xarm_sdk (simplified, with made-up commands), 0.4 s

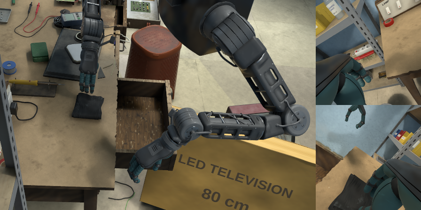R 347 -85 789, 12 21 -97, 46 85 24, 28, tips 15 25 124, 21 68 125, 4 68 126, -13 69 122. L 349 359 827, 0 1 -100, -100 7 0, 55, tips 15 -12 124, 21 -82 126, 4 -82 125, -13 -82 121. Base. Camera 797 975 1870, -42 -57 -70, -87 48 13
right.set_servo_cartesian([346.9, -84.6, 789.0, 166.0, 0.2, 151.7])
right.set_gripper_position(252)
right.move_thumb(15.2, 24.7, 124.3)
right.move_index(21.1, 67.9, 125.2)
right.move_middle(3.7, 68.3, 125.6)
right.move_ring(-12.7, 68.9, 121.8)
left.set_servo_cartesian([348.9, 359.1, 826.6, -180.0, 0.3, -94.3])
left.set_gripper_position(487)
left.move_thumb(14.6, -12.0, 124.5)
left.move_index(21.0, -82.3, 125.6)
left.move_middle(4.0, -81.7, 124.8)
left.move_ring(-12.6, -82.2, 121.4)
base.move(0.0, 0.0, 0.0)

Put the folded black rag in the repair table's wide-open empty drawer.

right.set_servo_cartesian([349.5, -70.7, 794.4, 171.5, 0.3, 150.7])
right.set_gripper_position(251)
right.move_thumb(15.1, 23.9, 124.4)
right.move_middle(3.8, 69.0, 125.0)
right.move_ring(-12.7, 69.0, 121.8)
left.set_servo_cartesian([349.1, 359.3, 826.7, -180.0, 0.3, -94.3])
left.set_gripper_position(488)
left.move_thumb(14.6, -11.3, 124.1)
left.move_index(21.0, -82.2, 125.6)
left.move_middle(4.0, -81.9, 124.8)
left.move_ring(-12.6, -82.4, 121.4)
